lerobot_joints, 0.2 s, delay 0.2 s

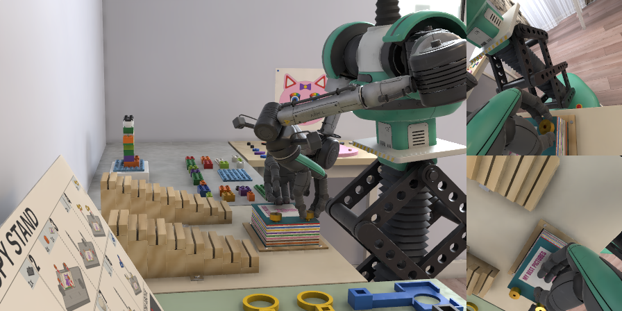R joints 21 4 -47 113 28 -89 153, 365 156 94, 14 93 -35, 0 -35 -94, 14, tips 15 32 124, 21 61 125, 4 61 125, -13 62 121, -28 64 110. L joints 85 70 -98 112 113 -86 -114, 317 254 75, 1 0 -100, 87 49 1, 16, tips 15 -32 124, 24 -62 125, 5 -63 125, -10 -42 56, -22 -42 51. Torso joints 245. Base. Camera 664 1334 391, -17 -97 -17, -99 17 1
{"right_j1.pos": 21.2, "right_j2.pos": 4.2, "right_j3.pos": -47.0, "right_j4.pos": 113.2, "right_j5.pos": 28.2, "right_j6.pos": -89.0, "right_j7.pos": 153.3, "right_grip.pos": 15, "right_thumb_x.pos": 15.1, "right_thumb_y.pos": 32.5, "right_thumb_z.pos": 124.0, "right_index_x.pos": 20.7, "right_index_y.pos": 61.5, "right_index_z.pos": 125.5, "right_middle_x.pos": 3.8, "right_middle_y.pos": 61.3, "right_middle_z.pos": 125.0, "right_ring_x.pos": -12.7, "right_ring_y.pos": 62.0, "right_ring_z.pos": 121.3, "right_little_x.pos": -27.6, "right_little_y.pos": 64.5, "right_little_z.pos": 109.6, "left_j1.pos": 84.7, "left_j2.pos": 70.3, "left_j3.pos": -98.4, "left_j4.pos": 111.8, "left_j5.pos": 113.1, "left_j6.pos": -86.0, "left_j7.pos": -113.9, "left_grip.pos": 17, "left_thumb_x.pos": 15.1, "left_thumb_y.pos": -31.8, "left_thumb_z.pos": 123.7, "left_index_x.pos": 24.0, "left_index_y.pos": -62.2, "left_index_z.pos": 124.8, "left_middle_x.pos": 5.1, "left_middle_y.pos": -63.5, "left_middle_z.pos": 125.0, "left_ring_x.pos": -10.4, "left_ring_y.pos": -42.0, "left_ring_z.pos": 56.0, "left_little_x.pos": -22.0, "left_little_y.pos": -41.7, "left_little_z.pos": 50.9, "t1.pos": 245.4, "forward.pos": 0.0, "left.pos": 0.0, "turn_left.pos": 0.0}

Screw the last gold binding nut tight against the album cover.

{"right_j1.pos": 20.6, "right_j2.pos": 4.6, "right_j3.pos": -46.8, "right_j4.pos": 113.2, "right_j5.pos": 28.4, "right_j6.pos": -87.9, "right_j7.pos": 152.8, "right_grip.pos": 19, "right_thumb_x.pos": 15.1, "right_thumb_y.pos": 33.2, "right_thumb_z.pos": 124.0, "right_index_x.pos": 20.7, "right_index_y.pos": 61.5, "right_index_z.pos": 125.5, "right_middle_x.pos": 4.2, "right_middle_y.pos": 68.8, "right_middle_z.pos": 126.4, "right_ring_x.pos": -12.7, "right_ring_y.pos": 61.8, "right_ring_z.pos": 121.3, "right_little_x.pos": -27.6, "right_little_y.pos": 64.5, "right_little_z.pos": 109.5, "left_j1.pos": 86.8, "left_j2.pos": 64.2, "left_j3.pos": -100.3, "left_j4.pos": 111.3, "left_j5.pos": 108.4, "left_j6.pos": -94.7, "left_j7.pos": -125.2, "left_grip.pos": 1, "left_thumb_x.pos": 17.2, "left_thumb_y.pos": -58.9, "left_thumb_z.pos": 112.5, "left_index_x.pos": 22.1, "left_index_y.pos": -50.6, "left_index_z.pos": 120.8, "left_middle_x.pos": 5.1, "left_middle_y.pos": -48.0, "left_middle_z.pos": 118.1, "left_ring_x.pos": -10.6, "left_ring_y.pos": -42.3, "left_ring_z.pos": 55.8, "left_little_x.pos": -21.6, "left_little_y.pos": -41.7, "left_little_z.pos": 50.9, "t1.pos": 244.5, "forward.pos": 0.0, "left.pos": 0.0, "turn_left.pos": 0.0}
